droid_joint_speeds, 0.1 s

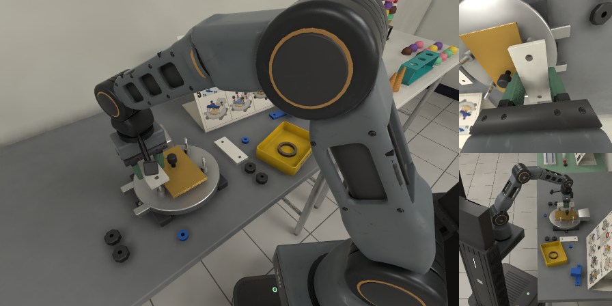R joints 35 28 93 0 59 22, 460 -276 109, 1 0 -100, 84 55 0, 43. Torso joints 456. Base. Camera 311 108 529, -8 -70 -71, -100 9 2

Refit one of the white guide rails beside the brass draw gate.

[0.00, 0.02, 0.00, 0.00, -0.01, 0.00, 0.65, 0.000, 0.000, 0.000, 0.00]
